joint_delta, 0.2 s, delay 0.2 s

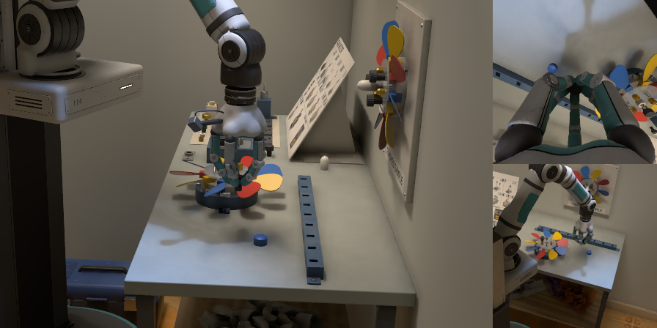R joints 8 29 109 0 41 -102, 560 -67 121, 0 0 -100, -8 100 0, 18, tips 0 -14 147, 14 -5 147, 10 14 147, -11 15 147, -16 -5 146. Torso joints 633. Camera 1183 -1358 614, -40 86 -31, 90 43 3

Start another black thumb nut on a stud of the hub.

R406415640501447110485t500514492i481507488m488483488r513484488l517506489
